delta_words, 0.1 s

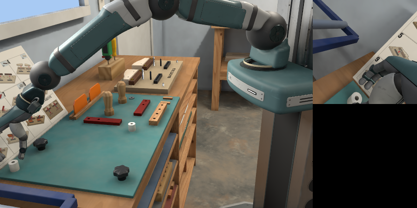R -403 429 690, 1 98 -17, -100 0 -5, 38, tips 15 20 124, 24 73 126, 7 73 125. Base. Camera 1284, -1 39 92, 100 3 0

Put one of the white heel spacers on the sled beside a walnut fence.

R right 1 down 17 close 1t500500500i500500500m500500500
